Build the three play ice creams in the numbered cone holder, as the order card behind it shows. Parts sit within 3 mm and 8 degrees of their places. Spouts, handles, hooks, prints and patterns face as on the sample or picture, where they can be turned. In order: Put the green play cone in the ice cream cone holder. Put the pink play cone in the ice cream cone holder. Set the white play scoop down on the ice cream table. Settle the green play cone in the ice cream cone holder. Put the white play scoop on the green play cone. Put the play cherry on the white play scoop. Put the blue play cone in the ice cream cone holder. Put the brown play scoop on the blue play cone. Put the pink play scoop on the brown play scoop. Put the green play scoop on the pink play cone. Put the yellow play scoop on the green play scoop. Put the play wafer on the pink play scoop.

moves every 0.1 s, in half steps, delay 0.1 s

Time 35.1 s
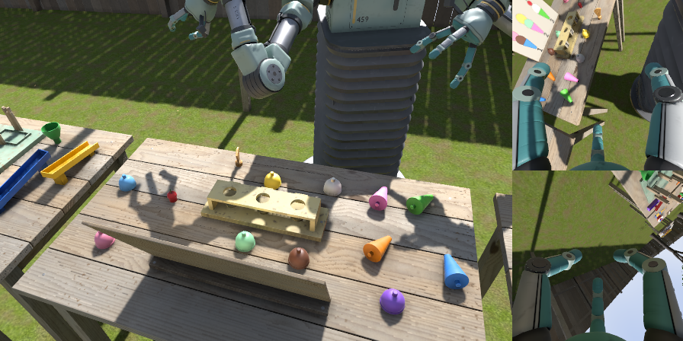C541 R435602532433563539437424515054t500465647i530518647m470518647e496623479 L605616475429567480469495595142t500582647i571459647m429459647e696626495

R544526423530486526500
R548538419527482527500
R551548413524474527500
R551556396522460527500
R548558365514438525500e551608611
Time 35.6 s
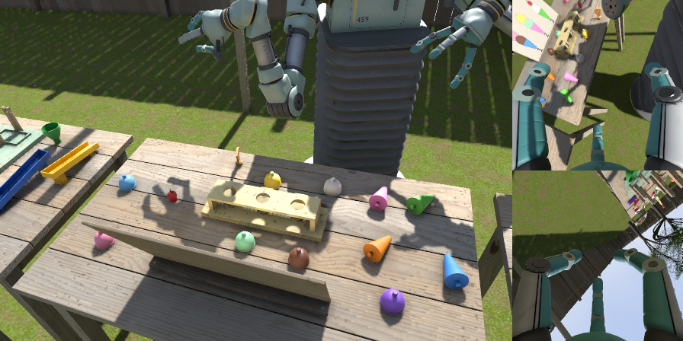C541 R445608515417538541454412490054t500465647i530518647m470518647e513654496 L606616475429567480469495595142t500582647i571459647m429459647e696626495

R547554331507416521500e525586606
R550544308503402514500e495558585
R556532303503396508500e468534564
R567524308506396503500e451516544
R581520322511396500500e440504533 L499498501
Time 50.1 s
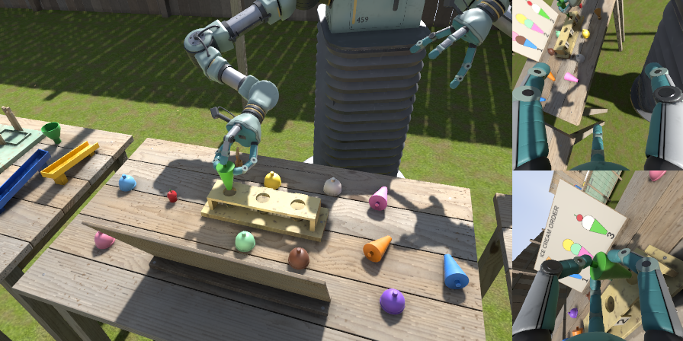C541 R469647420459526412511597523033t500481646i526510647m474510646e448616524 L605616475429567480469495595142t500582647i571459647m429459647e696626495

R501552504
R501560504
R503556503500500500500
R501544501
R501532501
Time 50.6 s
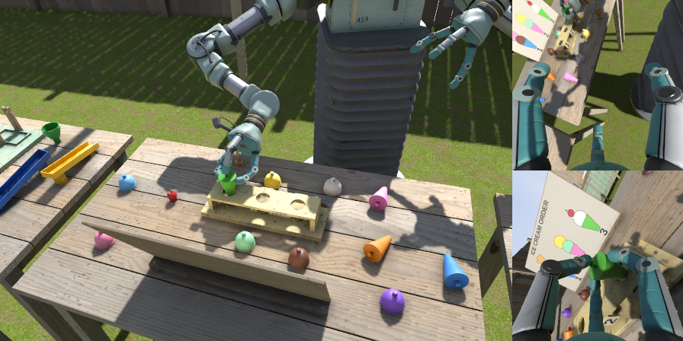C541 R469656421459527413511596525033t500481646i525510646m474510646e450619523 L605616475429567480469495595142t500582647i571459647m429459647e696626495

R501522501
R501514501
R500506503
hold
hold
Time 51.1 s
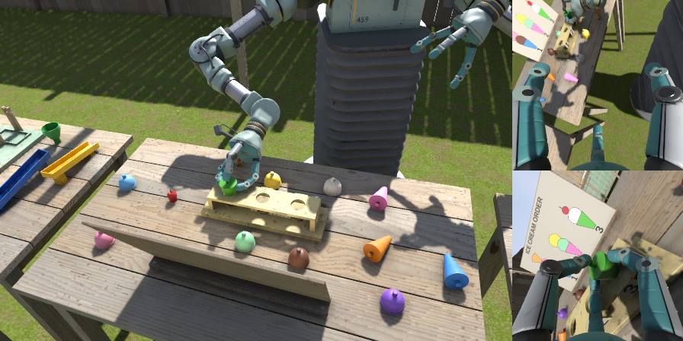C541 R469661420459526413511596524033t500480646i525510646m474509646e451622523 L605616475429567480469495595142t500582647i571459647m429459647e696626495

Rt500505498i490497497m511498497
Rt500502499i496499499m504499499
Rt500499500i501501500m499500500
Rt500498500i502502500m498501500
Rt500497500i503502500m497503500
Rt500497500i503503500m497503500
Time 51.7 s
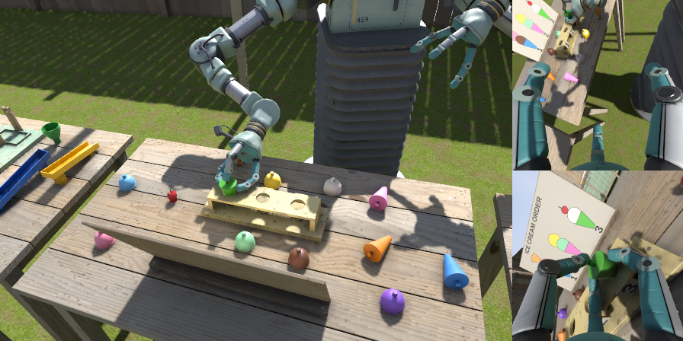C541 R469661421459527413511596524038t500477647i527510646m472509646e451622523 L605617475429567480469495595142t500582647i571459647m429459647e696626495

Rt500485499i509508500m491509500
Rt500483499i506507500m495508500
Rt500487500i503505500m498506500
Rt500497500i500504500m501503500
R503498506m501503500
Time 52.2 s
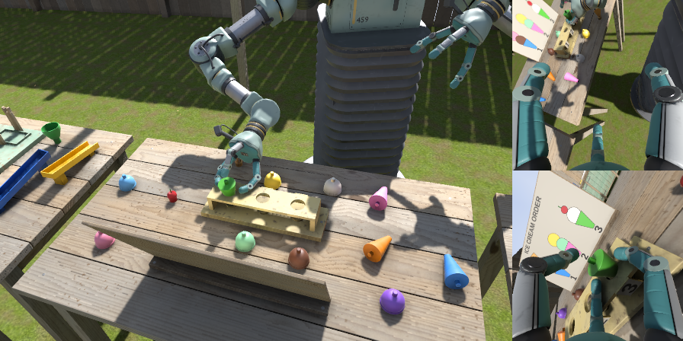C541 R469661421459527413511596524060t500460646i534516646m466517646e451622523 L605616475429567480469495595142t500582647i571459647m429459647e696626495

R510496521i499504500
R522492541m501503500
R545488560506500497500
R569486564511498491500m500503500
R594484541521496484500i501499500m500501500e511504477
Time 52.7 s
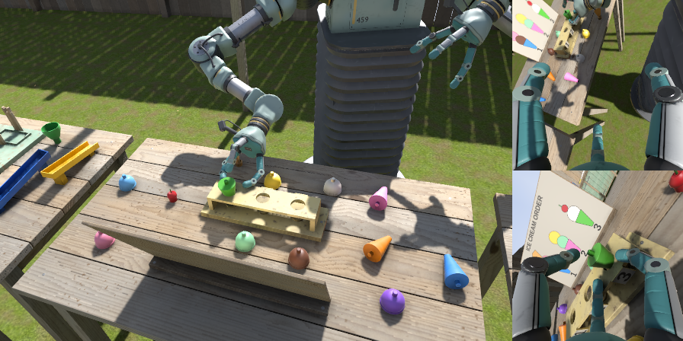C541 R475660428460530413513596527060t500462646i532520646m468520646e450622526 L605616475429567480469495595142t500582647i571459647m429459647e696626495

R612488511531494477500m499499500
R620490483538492473500
R618492473542492471500
R613492470543492470500
R609492472543492470500
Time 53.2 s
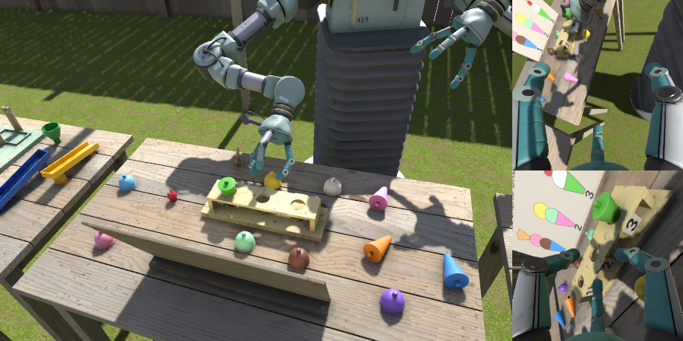C541 R494660427469552421525585546060t500462646i533519646m467519646e455624517 L605617475429567480469495595142t500582647i571459647m429459647e696626495

R604494473545494468500
R601494473545494468500
R600494475545494468500
R599494473545494471500
R597494475545494471500
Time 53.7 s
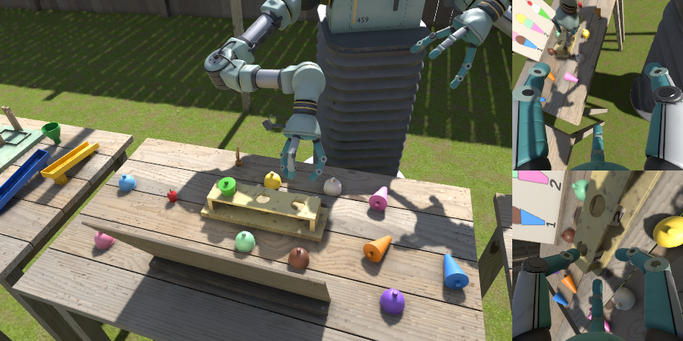C541 R514660422485578439538561570060t500462646i533519646m467519646e465622500 L605616475429567480469495595142t500582647i571459647m429459647e696626495

R599494473545494471500
R600494472545494471500
R603494472545494471500
R607494470545496471500
R611496469545496471500
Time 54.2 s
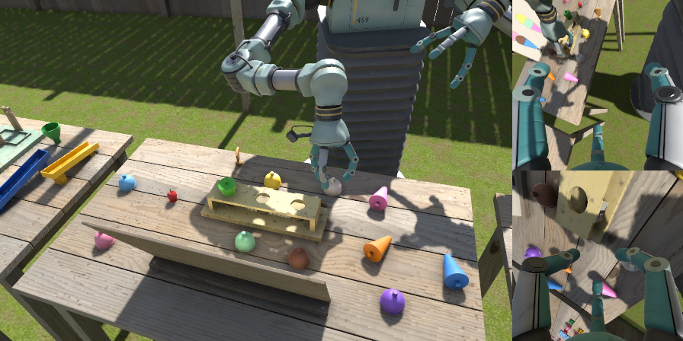C541 R534660417503594466543529585060t500462646i533519646m467519646e479617485 L606616475429567480469495595142t500582647i571459647m429459647e696626495

R617496469544496473500
R614500469541496475500
R593510476531496483500
R565520485520498488500
R534522494
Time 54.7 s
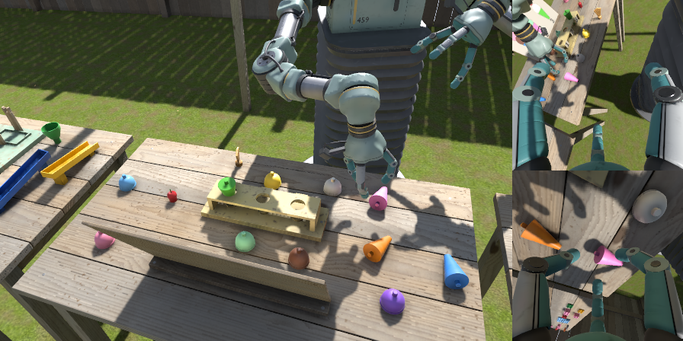C541 R556661412519598493543498590060t500462646i533519646m467519646e501613473 L606617475429567480469495595142t500582647i571459647m429459647e696626495

hold
R501506501
R499502501
hold
hold
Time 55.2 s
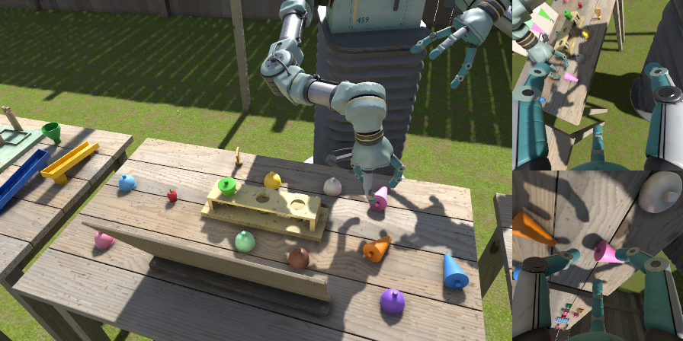C541 R559664411521598496543495590060t500462646i533519646m467519646e507614472 L606616475429567480469495595142t500582647i571459647m429459647e696626495

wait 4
R496496504
hold
R496498504
hold
R497498503
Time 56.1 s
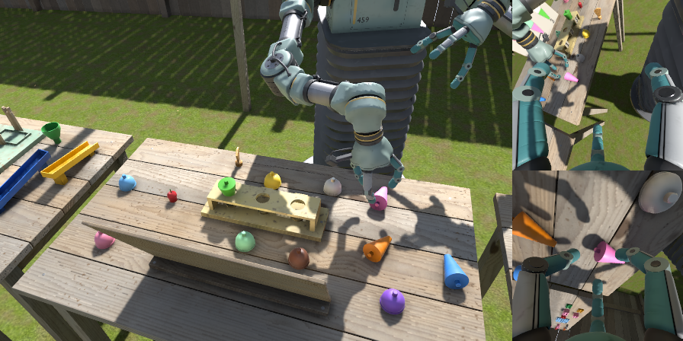C541 R559664411521598495543495590060t500462646i533519646m467519646e506614472 L606617475429567480469495595142t500582647i571459647m429459647e696626495

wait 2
R503516503t500501500i498499500m502499500
R507536501t500505499i494496499m506497499
R511554500t500501500i499499500m501499500
R513560498t500504500i495497499m505497499
R511552500500500500500t500500501i501501501m499501501
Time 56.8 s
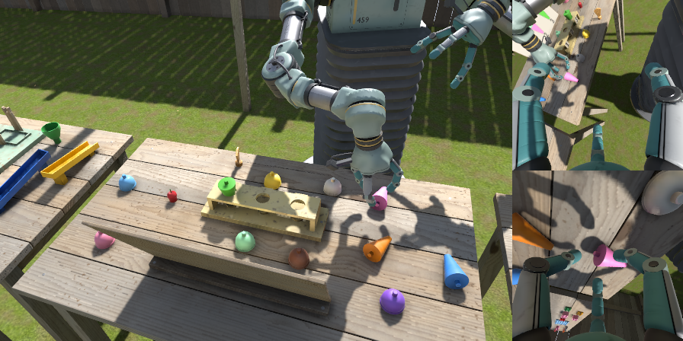C541 R560670411521598496543495590053t500464646i530517646m470517646e509618472 L606617475429567480469495595142t500582647i571459647m429459647e696626495

R509542503
R504524501
hold
hold
hold
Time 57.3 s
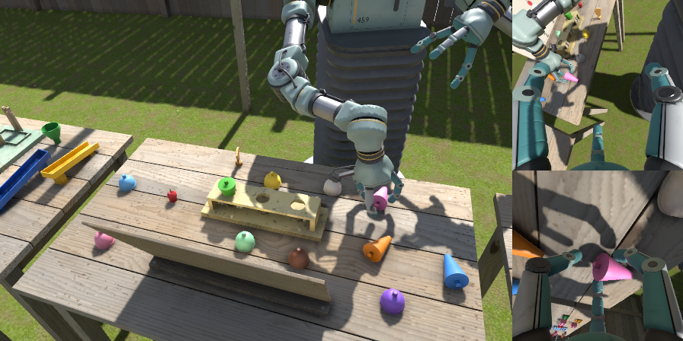C541 R561677411521598496543495590054t500465647i530518647m470518647e511621473 L606617475429567480469495595142t500582647i571459647m429459647e696626495

hold
Rt500509500i492496500m508495500
Rt500512500i489494500m511494500
Rt500512500i489494500m511493500
Rt500513500i500500499m500500499
Rt500512500
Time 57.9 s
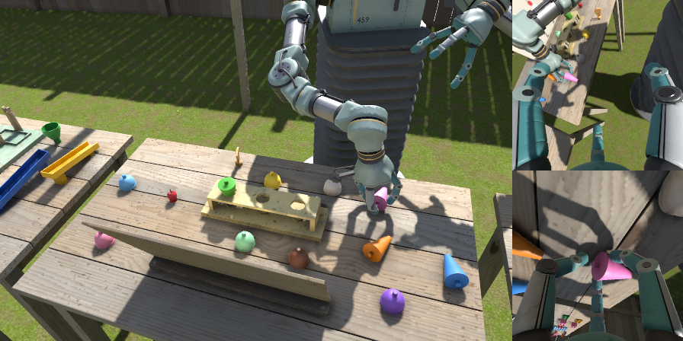C541 R562677411521598496543495590038t500478647i526514648m474513648e511621473 L606616475429567480469495595142t500582647i571459647m429459647e696626495

Rt500506500i494498498m506498498
Rt500500498i489495497m511495497
Rt500501496i484491495m516492495
Rt500504496i484492494m516492494
Ri485494495m516494495
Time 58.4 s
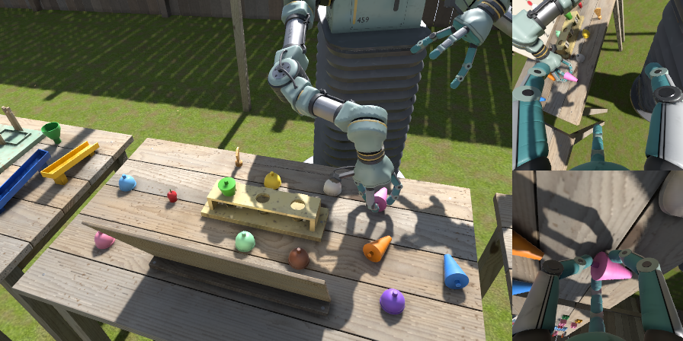C541 R561677411521598496543495590033t500482645i525512647m474512647e511621473 L606617475429567480469495595142t500582647i571459647m429459647e696626495

R497486503m515495495
R497464503
R484438504492500503500
R462418508479498507500
R438412509465498510500
R422416511456496513500
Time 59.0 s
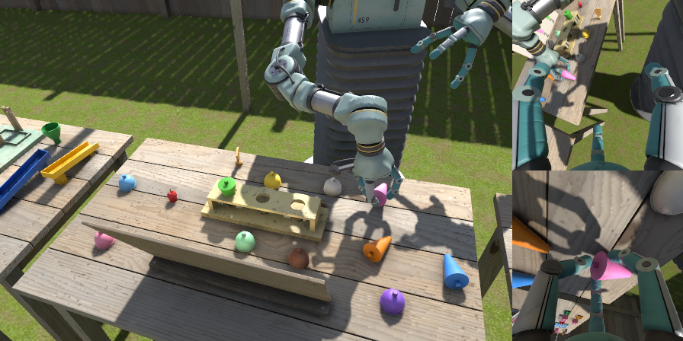C541 R559668411519598490543501590033t500482645i525511647m474511647e503617474 L606617475429567480469494595142t500582647i571459647m429459647e696626495

R418426512454496516500
R418434512454496519500
R420440511454498519500
R424442509454498519500
R424446509454498519500
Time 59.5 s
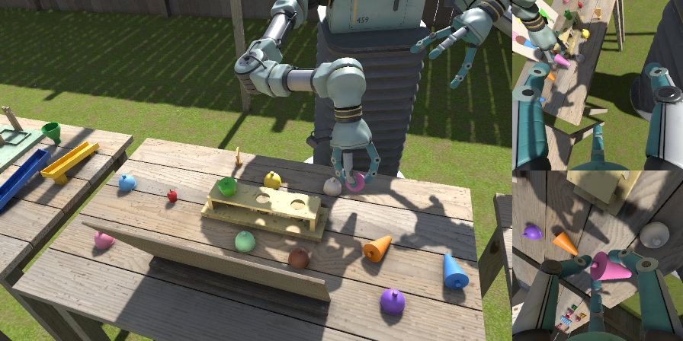C541 R543655412509591461539533586033t500482645i525511647m474511647e484615481 L606616475429567480469495595142t500582647i571459647m429459647e696626495

R425450511454498522500
R422456511454498522500t500504499e441516552
R421464509455498523500
R418470510455500523500
R415476510455500526500t500504498
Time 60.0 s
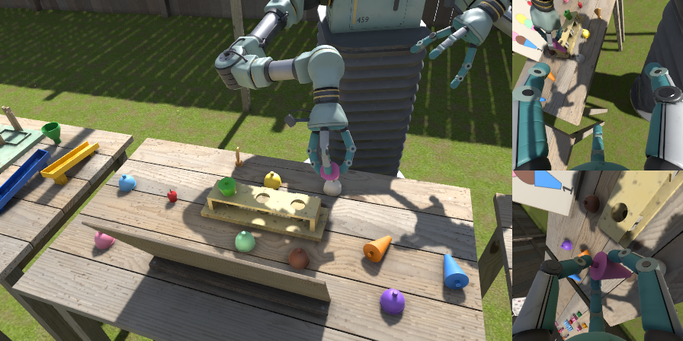C541 R529646412499577437532561573033t500482646i525511647m474511647e474617489 L606616475429567480469495595142t500582647i571459647m429459647e696626495

R412482510455502526500m515494495
R408488508455502526500
R405494508455502526500
R400498508455502526500
R395502510458504526500
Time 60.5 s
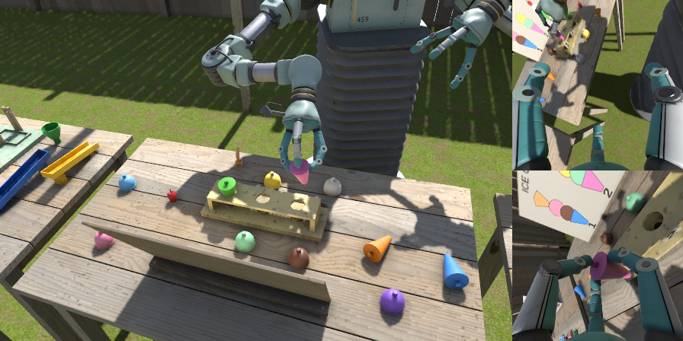C541 R509643413486551415519586548033t500482645i525511647m474511647e460621506 L605617475429567480469495595142t500582647i571459647m429459647e696626495

R393506510459504525500
R407512510466504523500
R435522506476502516500
R465524505
R486518503493500504500
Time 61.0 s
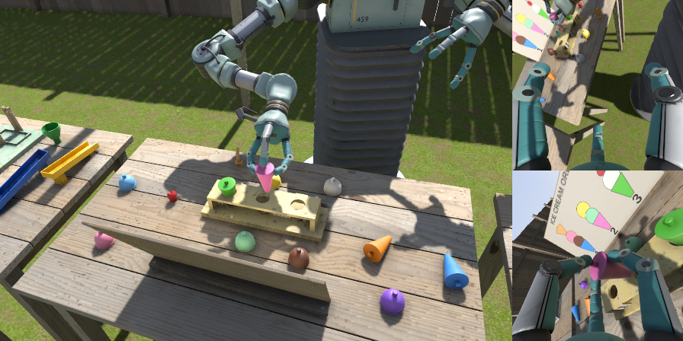C541 R491645414478528406507596527033t500482645i525511647m474511647e454622518 L605616475429567480469495595142t500582647i571459647m429459647e696626495

R493510502
hold
hold
Ri485494494m516495494
hold
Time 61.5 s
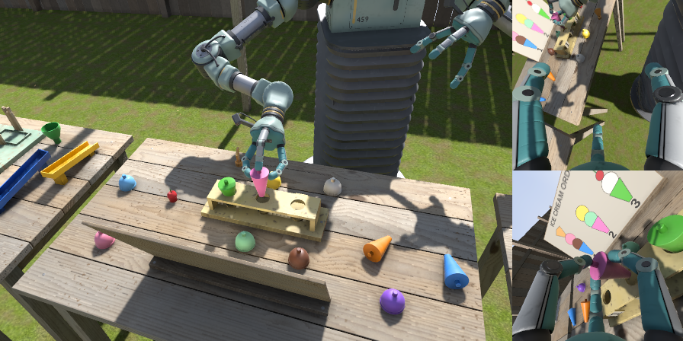C541 R490647413478525406506597525033t500482645i525511647m474511647e454623519 L605616475429567480469495595142t500582647i571459647m429459647e696626495

hold
hold
R503496503
R504496501
hold
R504496501
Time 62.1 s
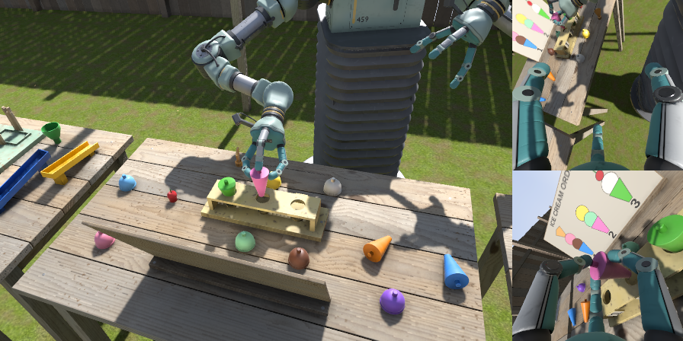C541 R490647413478526406506597525033t500482645i525511647m474511647e454623519 L605616475429567480469495595142t500582647i571459647m429459647e696626495

hold
hold
R501514501501500501500
R501532501503500503500
R503552503
R501560501
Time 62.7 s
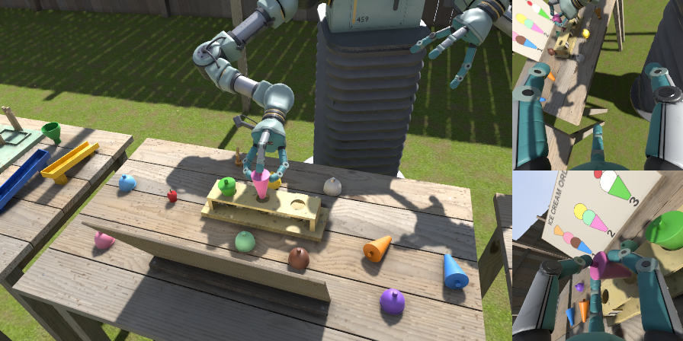C541 R490650413478526406505596526033t500482645i525511647m474511647e454624518 L605616475429567480469495595142t500582647i571459647m429459647e696626495

R503556503
R500546503
R500532503
R500524503m516494494
hold
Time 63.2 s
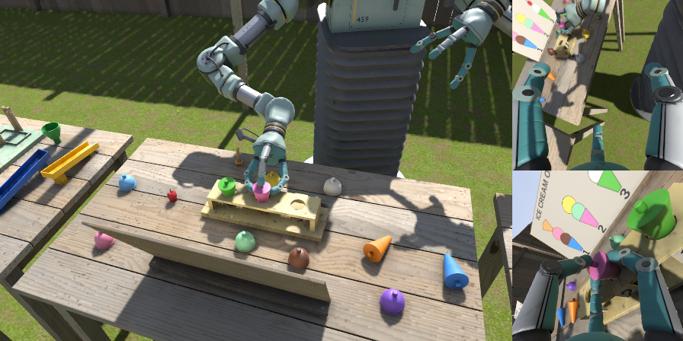C541 R490660413478527406504596526033t500482645i525511647m474511647e457629519 L605616475429567480469495595142t500582647i571459647m429459647e696626495

R501506501
hold
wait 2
Rt500503499i489495496m512495496
Rt500501500i496498499m504498499
Rt500499500i501500500m499501500
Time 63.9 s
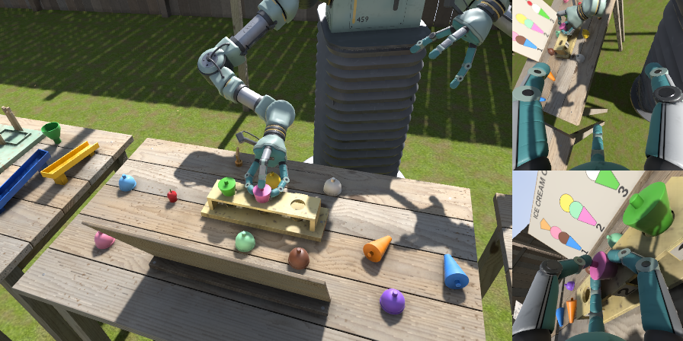C541 R490661413478527406504596526033t500481646i526510647m474510647e457630519 L605616475429567480469495595142t500582647i571459647m429459647e696626495

Rt500498500i502502500m498502500
Rt500497500i503502500m497502500
Rt500496500i503503500m497502500
Rt500485500i508507499m492507499
Rt500484500i506507499m494507499
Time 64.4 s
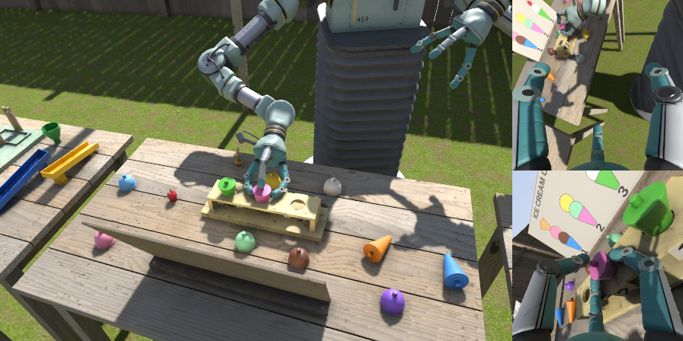C541 R490661413478527406505596526042t500477646i529513647m471512647e457630519 L605616475429567480469495595142t500582647i571459647m429459647e696626495

Ri504505500m497506500
Ri501502500m499505500
R503498506i500502500
R506496523m499505500
R512494542i499502500
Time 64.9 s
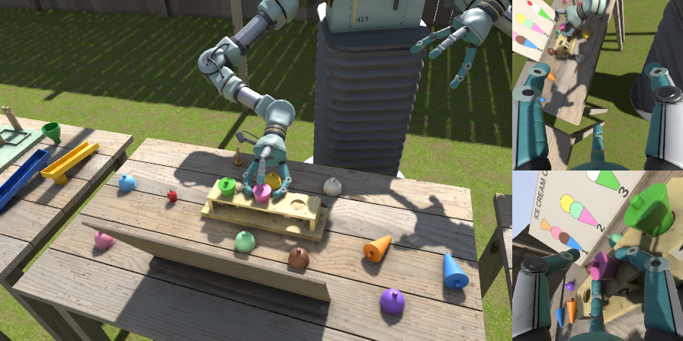C541 R491661413478526406505596526059t500462646i534518646m467517646e457630519 L605616475429567480469495595142t500582647i571459647m429459647e696626495

R525492569503500500500m499505500
R542490583507500498500
R573488580514500497500m500499500e509518503
R603492569523500494500i500499500e532534476
R628498555528500491500e559552448
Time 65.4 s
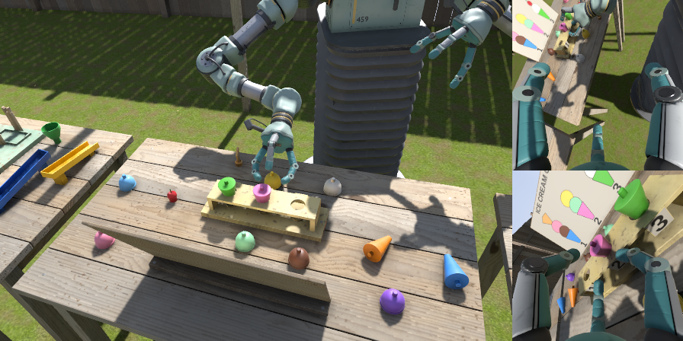C541 R498660426478531407506595530061t500462646i533520646m466521647e455630523 L605616475429567480469495595142t500582647i571459647m429459647e696626495

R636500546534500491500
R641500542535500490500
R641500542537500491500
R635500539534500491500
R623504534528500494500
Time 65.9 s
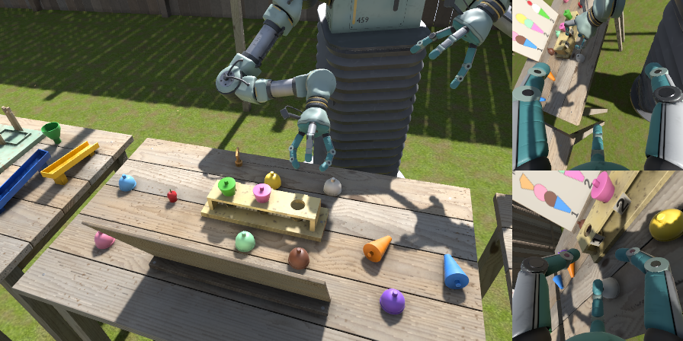C541 R524661436480552417512585551061t500462646i533519646m466520647e470642513 L605616475429567480469495595142t500582647i571459647m429459647e696626495

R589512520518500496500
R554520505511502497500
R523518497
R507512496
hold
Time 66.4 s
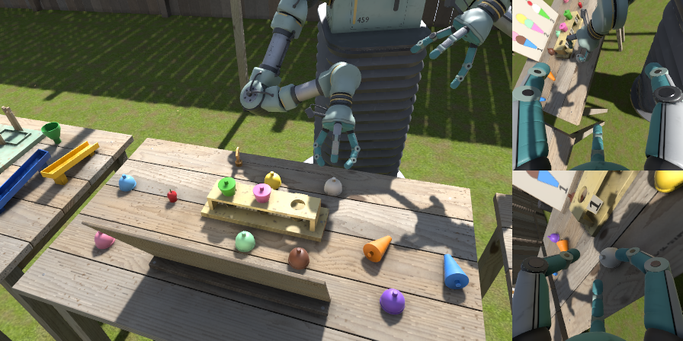C541 R539664438481562423514579560061t500462646i533519646m466520647e488653507 L606616475429567480469495595142t500582647i571459647m429459647e696626495

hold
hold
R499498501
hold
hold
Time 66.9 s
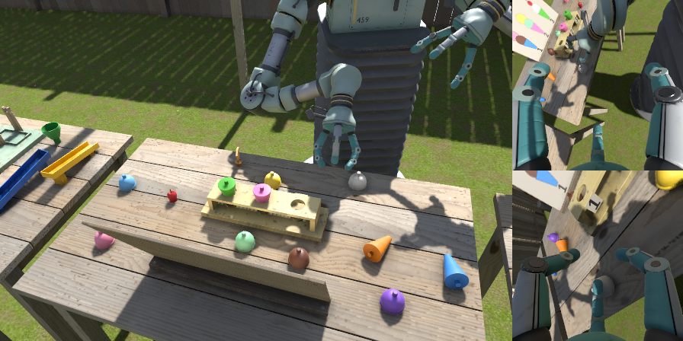C541 R539665438481562423515579560061t500462646i533519646m466520647e488653506 L606616475429567480469495595142t500582647i571459647m429459647e696626495

R516494507
R536492515
R568486525
R589484531
R597486533
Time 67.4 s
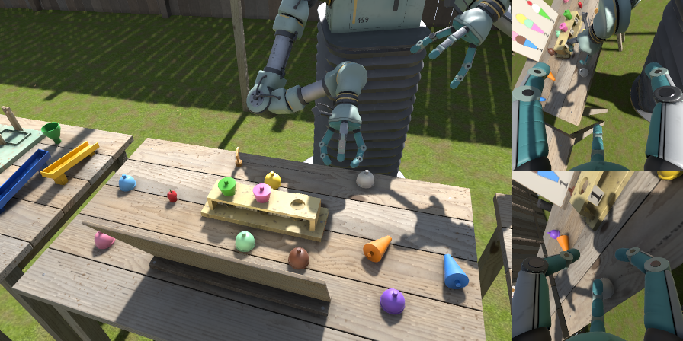C541 R547664441482562423515579560061t500462646i533519646m466520647e498658506 L606617475429567480469495595142t500582647i571459647m429459647e696626495

R588492527
R560502513
R533510501
R510510496
R501508496
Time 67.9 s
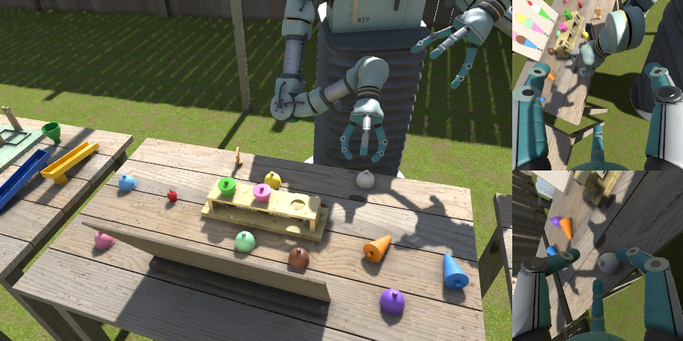C541 R558664443481562423515579560061t500462646i533519646m466520647e511662506 L606616475429567480469495595142t500582647i571459647m429459647e696626495

hold
hold
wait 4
R496498501
hold
hold
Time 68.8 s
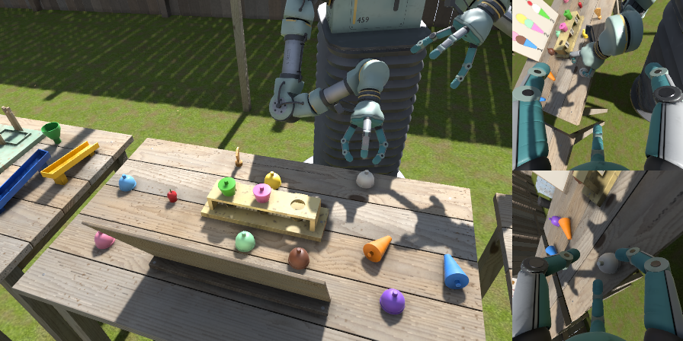C541 R558665443481562423514579560061t500462646i533519646m466520647e510662506 L606617475429567480469495595142t500582647i571459647m429459647e696626495

hold
R500494506500492500500
R502490510500482500500
R503486514500470500500
R504486516500466500500
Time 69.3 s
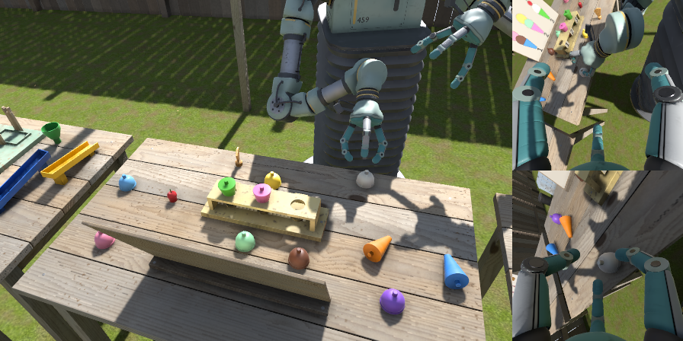C541 R559665443485562423511579560061t500462646i533519646m466520647e508661505 L606617475429567480469495595142t500582647i571459647m429459647e696626495

R504494510500470500500
R506504503500478500500
R504508499
R503508497
hold
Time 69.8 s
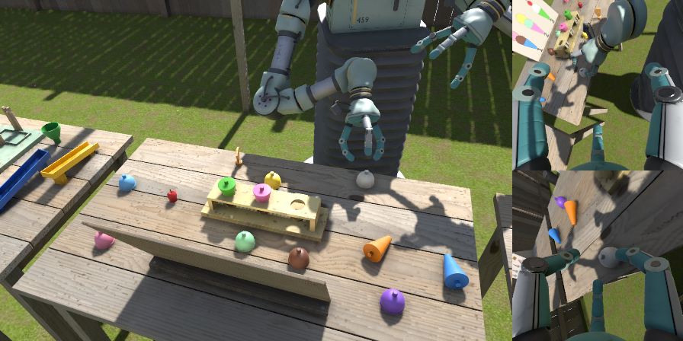C541 R560665444498562421501579562061t500462646i533519646m466520647e497655502 L606617475429567480469495595142t500582647i571459647m429459647e696626495

hold
hold
hold
R498510493
R498524484
R498540473
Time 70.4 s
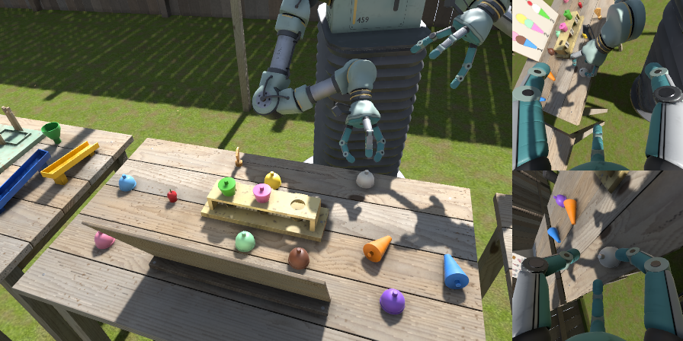C541 R560666443498562421501579562061t500462646i533519646m466520647e497654502 L606616475429567480469495595142t500582647i571459647m429459647e696626495

R497548469
R498544470
R497536475
R500528480
R498522484
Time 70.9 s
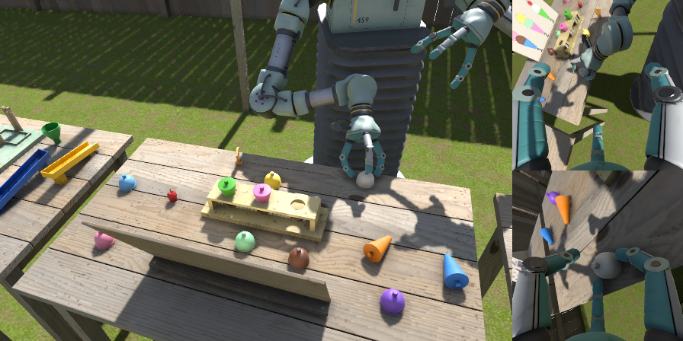C541 R560675437498562421501579562061t500462646i533519646m466520647e495652501 L606617475429567480469495595142t500582647i571459647m429459647e696626495

R498514490
hold
hold
hold
Rt500503500i497498500m503498500
Rt500511500i490494500m510494500
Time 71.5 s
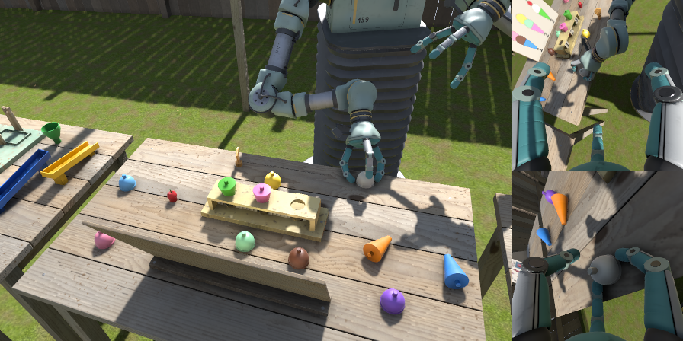C541 R560677436498562421501579562060t500462646i533519646m466519646e494651500 L606616475429567480469495595142t500582647i571459647m429459647e696626495

Ri490494500m510494500
Rt500511500i496498500m504498500
Rt500511500i501502499m499502499
Rt500511500i501503499m499503499
Rt500511500
